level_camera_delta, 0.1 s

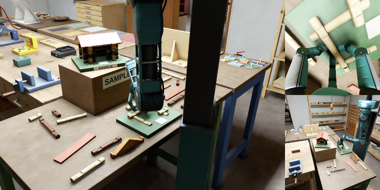R -1 612 1104, 7 99 -7, -22 -6 -97, 33, tips 0 -24 152, 23 13 152, -22 12 152. Base. Camera 648, 0 44 90, 100 -1 0

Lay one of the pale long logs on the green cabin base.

R500499501500500500510t500492501i502501500m494503501 B500500500
